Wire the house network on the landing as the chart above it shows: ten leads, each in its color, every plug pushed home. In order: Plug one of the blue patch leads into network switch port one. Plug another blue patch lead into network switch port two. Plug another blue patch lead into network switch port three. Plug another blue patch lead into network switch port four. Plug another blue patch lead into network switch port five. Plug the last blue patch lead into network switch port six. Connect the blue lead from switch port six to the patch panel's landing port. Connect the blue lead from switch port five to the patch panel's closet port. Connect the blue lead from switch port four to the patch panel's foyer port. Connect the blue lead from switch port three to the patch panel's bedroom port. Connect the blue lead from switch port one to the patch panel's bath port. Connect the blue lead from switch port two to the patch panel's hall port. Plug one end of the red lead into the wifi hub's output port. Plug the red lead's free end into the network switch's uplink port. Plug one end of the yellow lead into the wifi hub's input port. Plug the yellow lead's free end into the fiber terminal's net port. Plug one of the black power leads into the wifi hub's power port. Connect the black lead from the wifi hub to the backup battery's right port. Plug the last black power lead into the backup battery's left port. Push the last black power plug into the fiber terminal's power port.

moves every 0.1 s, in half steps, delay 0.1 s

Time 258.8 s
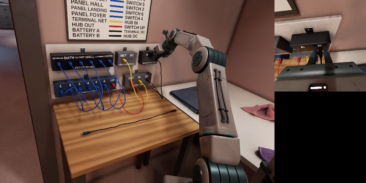C527 R538576525466571561587499550024e569541402

R507486485
R517470470501502503500
R529456446499512502500
R539452427496522499500
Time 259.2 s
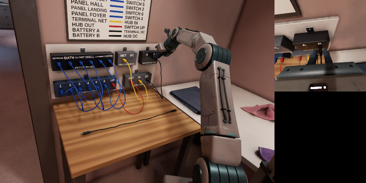C527 R540572521466571562588500548024e570537399

R541460408492538497500
R545478397489550496500
R547498393489558496500
R548518394491560497500
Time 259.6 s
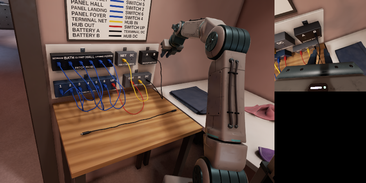C527 R549565502486575565598500521024e567520379

R546546402494556500500
R541572408496554499500
R537592422498548499500
R530602430501544498500
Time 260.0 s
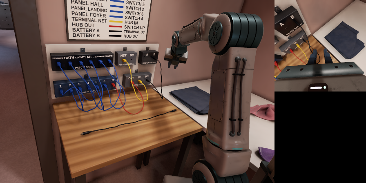C527 R559576482512577563598501481024e560511361

R528606436501540496500e473500491
R524608441503538497500
R526610443503538499500
R522610446503538497500
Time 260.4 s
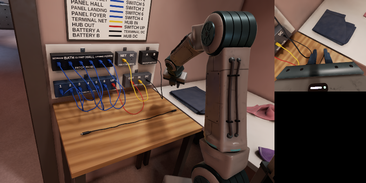C527 R565599469530575559589500454024e554511358

R522600461503536497500
R519590481503534497500
R516580503503532497500e435548562
R510574520503530497500e443556569
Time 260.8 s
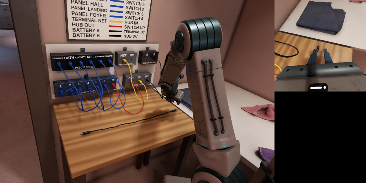C527 R569619462546573551574500433024e540517365

R507560534503524497500e456558568
R504548539503520497500e468552559
R502530530503512499500
R501516517500506500500
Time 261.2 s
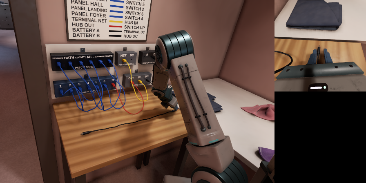C527 R570631469556571544562500422024e530528379

R500504506500502500500
hold
hold
hold
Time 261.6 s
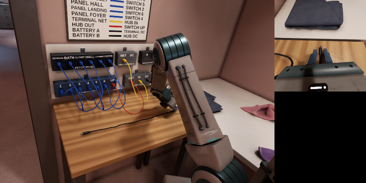C527 R570632471556571543561500421024e529531382

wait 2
R505506504500498500500
R508512507500496500500
R506516506500496500500
R503514503
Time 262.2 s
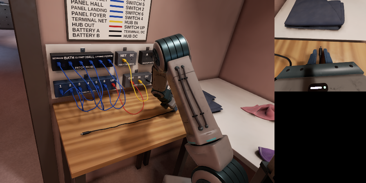C527 R571634472555571544562500422024e529532383

R502512501
R500510500
R500508500
R500504500500500500476
